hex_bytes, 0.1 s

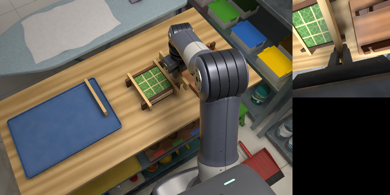R 74 882 567, -1 100 -1, 84 1 54, 12. Base. Camera 1009, -5 88 47, 100 5 0

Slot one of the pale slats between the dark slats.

7B291B7FD8098007F1FFF800800800
